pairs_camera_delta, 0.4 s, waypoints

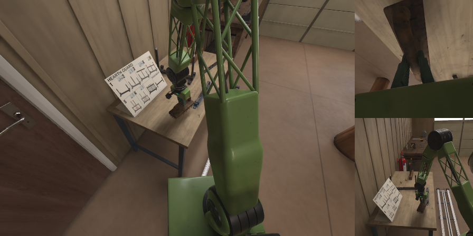R 32 -87 863, 13 58 80, -74 -48 47, 21. Base. Camera 1487, 0 -62 -78

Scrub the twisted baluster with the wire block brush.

position x=-9 y=+40 z=+39 rotation rx=-0.1 ry=+0.8 rz=+1.4 grip=-21 | base forward=+0 left=+0 turn_left=+0.0
